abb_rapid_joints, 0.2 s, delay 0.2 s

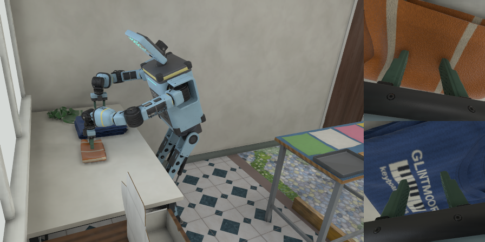R joints 83 52 -64 111 76 -100 -34, 453 -263 943, 0 0 -100, -100 1 0, 50. L joints 91 12 -84 62 73 -83 47, 577 78 839, 0 0 -100, 5 100 0, 50. Torso joints 460. Base. Camera 806 1793 1769, -41 -82 -40, -90 43 6
T_ROB_R: MoveAbsJ [83.1,51.6,-64.2,111.5,76.2,-99.5,-34.2], vmax, fine, tool0;
T_ROB_R: g_MoveTo 50.5;
T_ROB_L: MoveAbsJ [91.1,12.2,-84.3,62.2,73.0,-82.9,47.4], vmax, fine, tool0;
T_ROB_L: g_MoveTo 50.0;
Set_torso [459.7];
Set_base [0.0,0.0,0.0];

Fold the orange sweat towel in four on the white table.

T_ROB_L: MoveAbsJ [93.2,6.6,-85.7,61.0,71.4,-88.0,52.0], vmax, fine, tool0;
T_ROB_L: g_MoveTo 47.0;
